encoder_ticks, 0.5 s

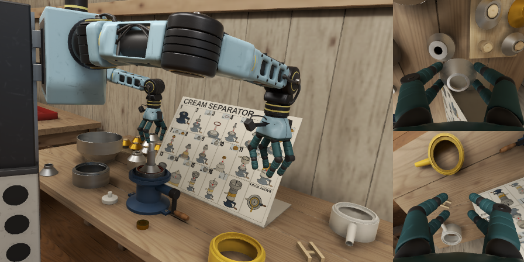R joints 97 77 -105 98 91 -81 -69, 451 -415 230, 0 1 -100, 0 100 1, 37, tips 19 -26 132, 19 27 131, -19 26 131, -19 -25 131. L joints 53 62 -74 119 -114 83 77, 390 228 139, 1 0 -100, 94 34 1, 53, tips 19 34 131, 19 -35 131, -19 -35 131, -19 35 131. Torso joints 745. Base. Camera -76 -939 473, 49 84 -22, 87 -49 9
3153,2926,850,3168,3078,1123,1261,37,19,-26,132,19,27,131,-19,26,131,-19,-25,131,2646,2750,1209,3406,749,2994,2920,53,19,34,131,19,-35,131,-19,-35,131,-19,35,131,745,0,0,2048

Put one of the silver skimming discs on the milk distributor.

3153,2925,850,3167,3079,1123,1261,37,19,-26,132,19,26,131,-19,26,131,-19,-26,131,2683,2527,1191,3580,746,3192,3208,38,19,24,129,19,-18,128,-19,-18,128,-19,19,128,745,0,0,2048
